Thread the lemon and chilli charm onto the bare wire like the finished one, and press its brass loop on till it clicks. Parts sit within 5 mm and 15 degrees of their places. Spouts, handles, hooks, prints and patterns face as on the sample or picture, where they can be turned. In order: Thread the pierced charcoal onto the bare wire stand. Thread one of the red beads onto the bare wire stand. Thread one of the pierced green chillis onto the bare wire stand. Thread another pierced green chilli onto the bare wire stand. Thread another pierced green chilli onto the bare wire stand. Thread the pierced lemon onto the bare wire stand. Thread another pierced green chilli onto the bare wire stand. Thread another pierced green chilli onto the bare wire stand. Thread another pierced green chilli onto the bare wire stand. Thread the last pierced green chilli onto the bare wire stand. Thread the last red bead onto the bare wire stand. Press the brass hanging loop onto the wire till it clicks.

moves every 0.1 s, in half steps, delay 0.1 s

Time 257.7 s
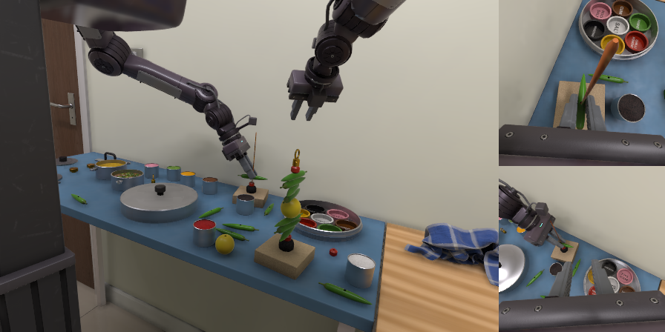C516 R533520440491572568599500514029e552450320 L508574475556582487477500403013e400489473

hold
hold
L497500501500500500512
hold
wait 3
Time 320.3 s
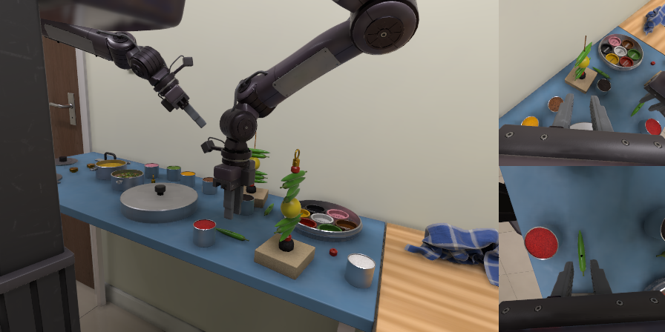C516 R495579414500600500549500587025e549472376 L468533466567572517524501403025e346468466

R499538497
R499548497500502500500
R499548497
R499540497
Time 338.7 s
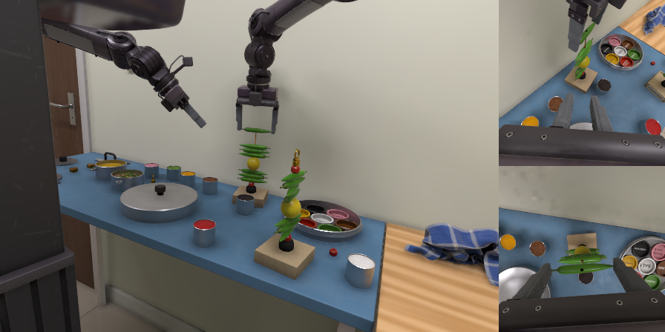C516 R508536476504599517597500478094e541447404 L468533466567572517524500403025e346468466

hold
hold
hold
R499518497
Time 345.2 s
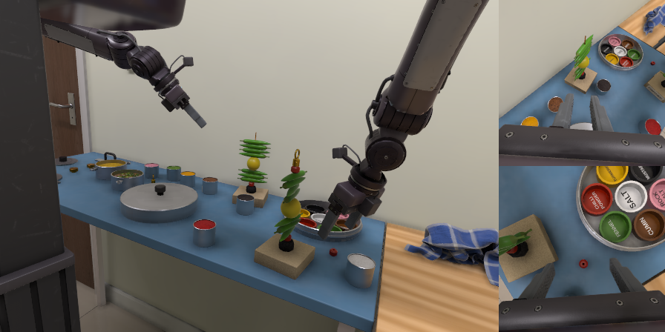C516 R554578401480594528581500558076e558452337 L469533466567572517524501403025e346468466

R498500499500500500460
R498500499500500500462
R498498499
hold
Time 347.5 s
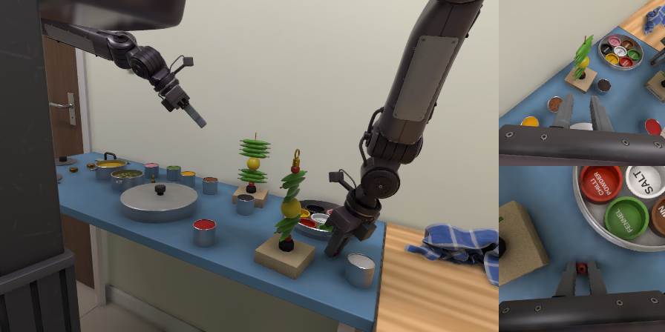C516 R554591401480594528581500558017e557461344 L469533466567572517524501403025e346468466

R498500499500500500497
R498500499500500500497
hold
R498486499500500500497
R497464501500500500497
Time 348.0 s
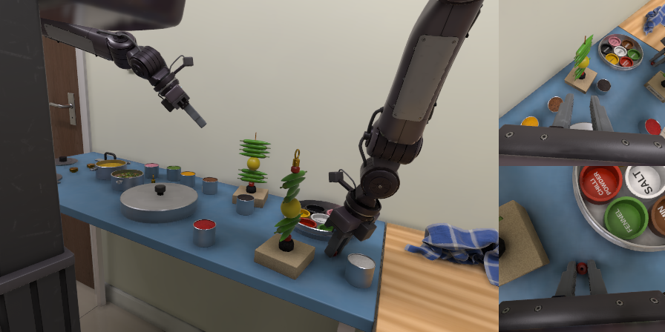C516 R554591401480594528581500558017e557461344 L469533466567572517524501403025e346468466

R496440511500500500497e509464484
R494422524500500500497e510456485
R490418543500500500497
R487426561500500500497
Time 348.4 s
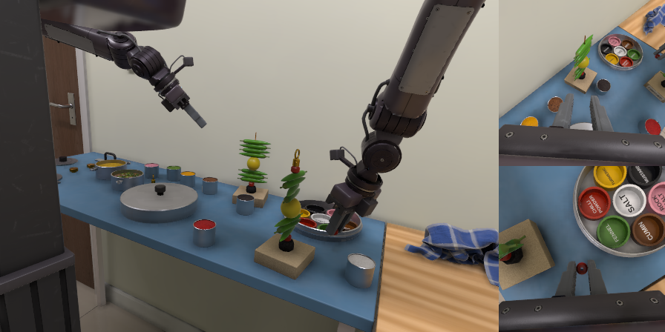C516 R553577405480594528581500558017e558453340 L469533466567572517524501403025e346468466

R486438576500500500497
R483450586499500502497
R482456591499500502497
R482458591500500500497
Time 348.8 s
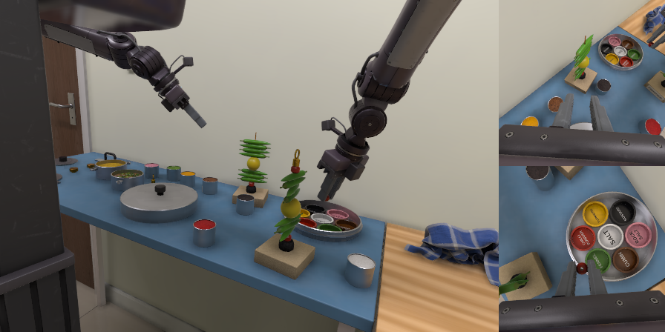C516 R551566420480594528581500558017e560450345 L469533466567572517524501403025e346469467

R480456587500500500497
R475454584500500500497
R468450580501500498497e498490567
R456446572501500498497e496484557
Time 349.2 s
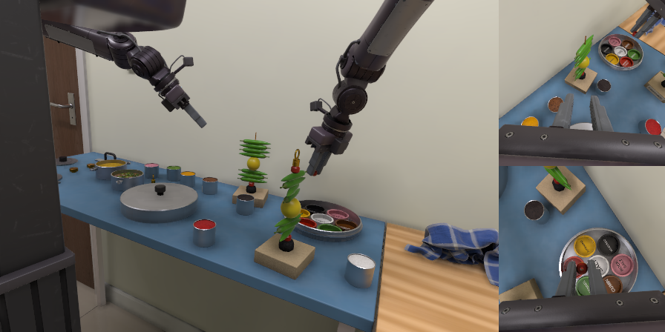C516 R546555443480594528581500558017e560449358 L469533466567572517524501403025e346468467

R443444558500500500497e495484550
R434442546500500500497
R427440538500500500497
R423442533500500500497
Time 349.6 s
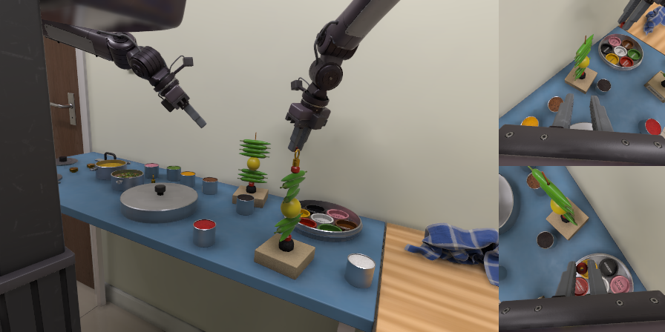C516 R533542456480594528581500558017e559446368 L469533466567572517524501403025e346468466

R423450537500500500497
R424462547500500500497
R431474556500498500497e474494572
R443488558500498500497e470496572
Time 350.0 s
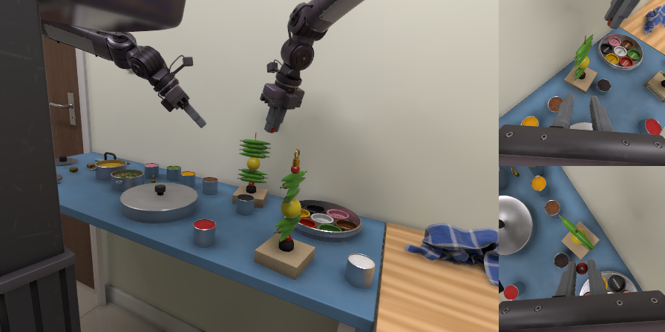C516 R516532465481594528581500558017e557444379 L468533466567572517524501403025e346468466

R457496549e471502557
R470500534e477506542
R483500518
R495500504
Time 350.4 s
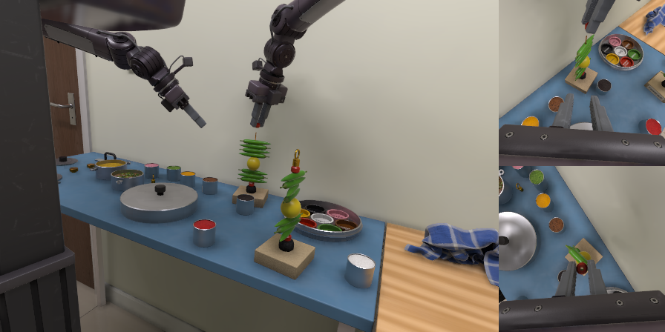C516 R507532476480594527581500559017e551444391 L468533466567572517524500403025e346468466

hold
hold
hold
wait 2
R500498496
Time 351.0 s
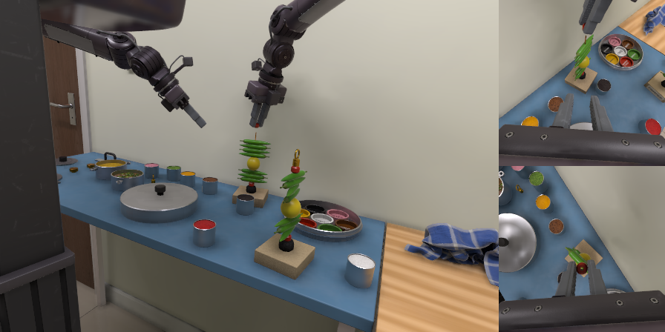C516 R507532476480594527581500559017e550444392 L468533466567572517524500403025e346468466

R501498494500500500497
R502498496500500500497
R501500498502500501497
R499500497502500501497
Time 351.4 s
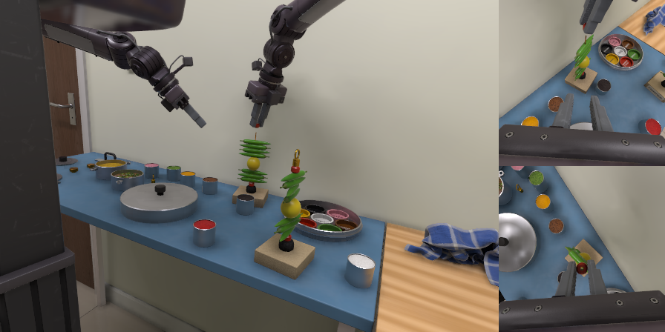C516 R507532476480594527581500559017e550444392 L468533466567572517524501403025e346468466

R500498496500500500497
R499498497500500500497
R499498497500500500497
R499498497500500500497
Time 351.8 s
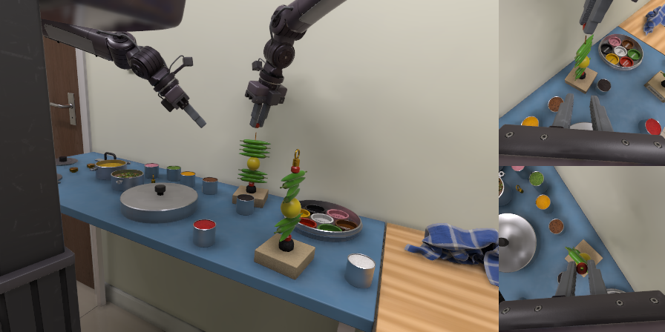C516 R507532476480594528581500559017e551444392 L468533466567572517524501403025e346468466

R499498497500500500497
R500500496500500500497
R502502496500500500497
R501506498500500500497
R499508497500500500497
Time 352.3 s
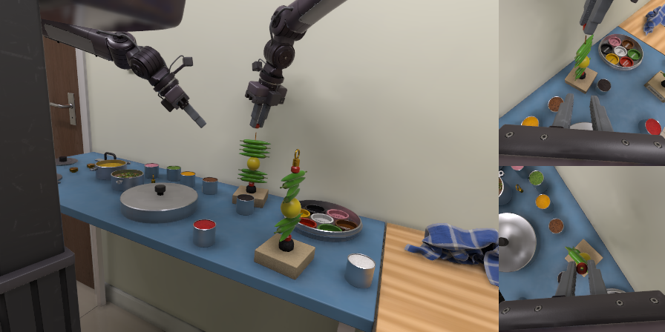C516 R507532476480594527581500559017e550444392 L468533466567572517524500403025e346468466

R499508497500500500497
R502508496500500500497
R502508496500500500497
R500508496502500501497
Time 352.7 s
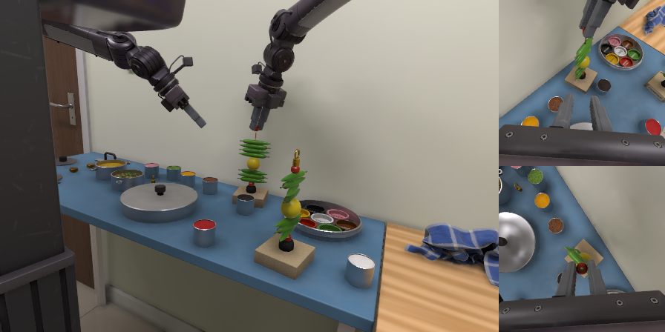C516 R507535476480594527581500559017e550445392 L468533466567572517524500403025e346468466

R499508497502500501497
R500508496501500498497
R499506497501500498497
R499504497500500500497
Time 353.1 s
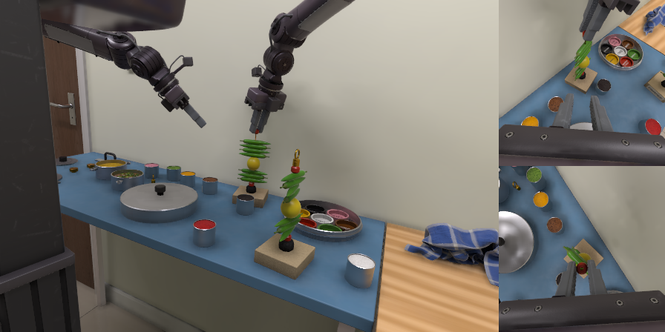C516 R507537476480594528581500559017e550446392 L468533466567572517524501403025e346468466

R501500498500502500497
R502498496500500500497
R500498496500500500497
hold
R499498497500500500497
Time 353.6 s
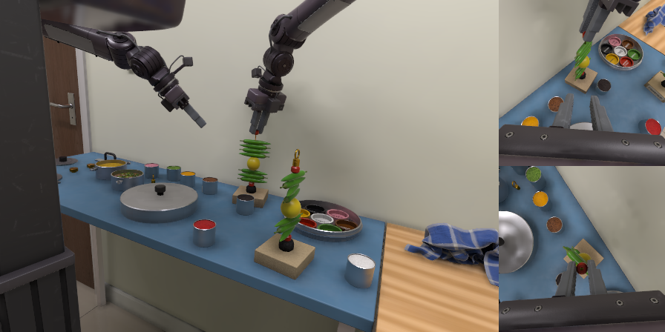C516 R507537476480594528581500558017e550447392 L468533466567572517524500403025e346468466

R499504497500500500497
R501514498500500500497
R499520497500500500497
R499516497500500500497
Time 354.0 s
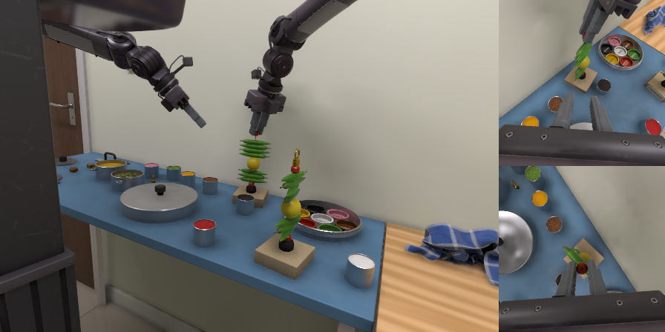C516 R507539476480594527581500558017e550448393 L468533466567572517524501403025e346468466

R500510496500500500497
R500504496502500501497
R499500497502500501497
R499498497500500500497
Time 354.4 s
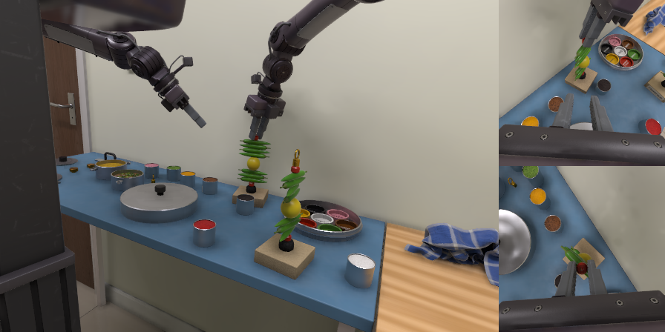C516 R507542476480594528581500558017e549449393 L468533466567572517524500403025e346468466

R501498498500500500497
R501498498500500500512 L489504494499504502492
L469514490499512506500
L450524484499520511500
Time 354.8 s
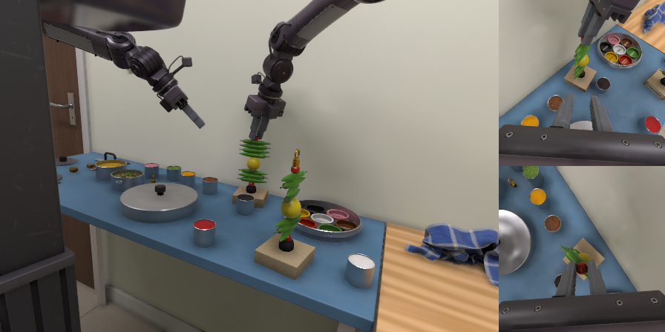C516 R507542476480594527581500558017e549449393 L467534465567573515521500402025e345467467

L438530480498526512500
R503490490 L434534480499530515500
R512476477 L435532481499532518500
R526464462e524474465 L440530481501534519500
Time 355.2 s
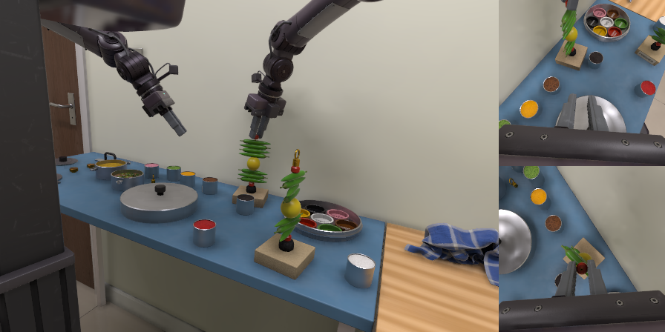C516 R507540475480594528581500558017e550449392 L453541462560580500501500400017e341458467

R537454445502504501500 L443528483502534517500
R544452435504512502500 L445528488504534518500
R545456434509520505500 L447528496505532516500
R543464437511526506500 L451528510505532516500
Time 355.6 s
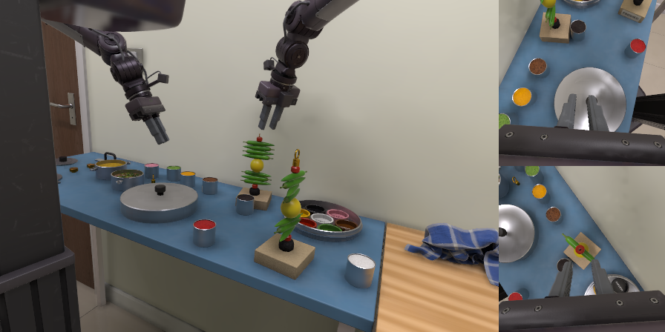C516 R515532465481593530584500555029e557444379 L442547460549586489478500403017e340453468

R539472441511530506500 L456530522507532517500
R537478445512530507500 L465528531507534515500
R539480446513530505500e504492402 L472526539507534515500
R540480444511526504500 L476522544510532515500
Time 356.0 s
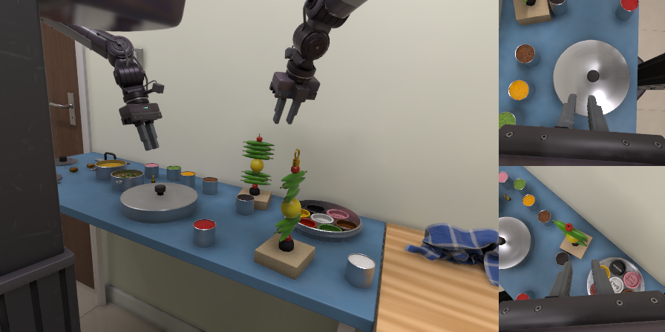C516 R525524451485589544595500532029e561443356 L431554465533593482451501413017e341455469

R536480447510522503500 L480520546510532515500
R529486455508518502500 L483520548510532515500
R521490466504512500500 L484520550513532514500
R512492479502506501500 L484522555514532512500
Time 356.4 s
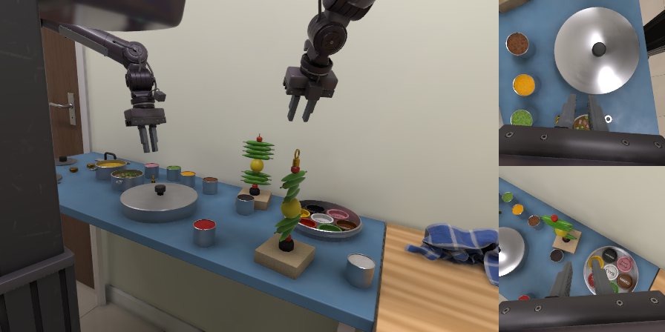C516 R532521441491585551598500518029e559441336 L427558475520596482433500426017e347462472

L484522558515532510500
L483524559515534510500
L483528561515534510500
L484532558514530508500
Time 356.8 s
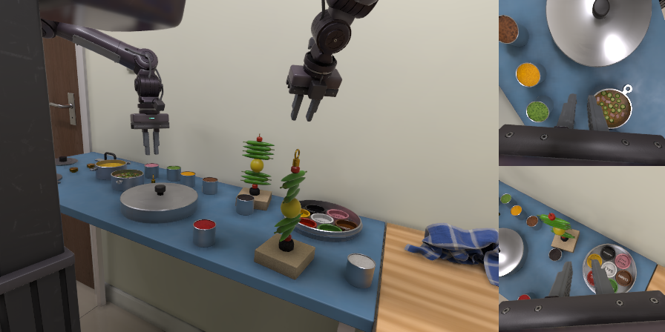C516 R534520439492585552599500515029e558441333 L424564489506599490414500448017e353467474

R499498497 L487538550513526505500
L490538535511522504500
L494536519510516503500
L496524507506510501500
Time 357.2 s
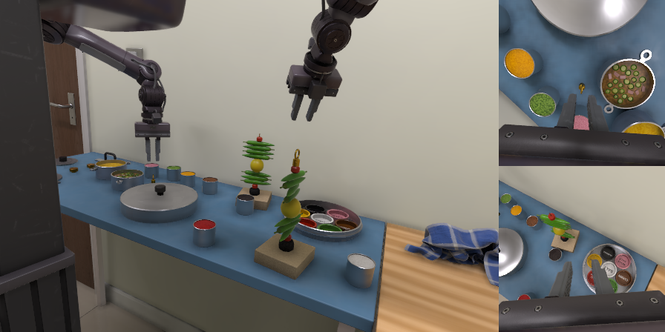C516 R534520439492585552599500515029e558441333 L421572499501600497407500464017e358470476

L498510499
L499500497502500501500
hold
hold
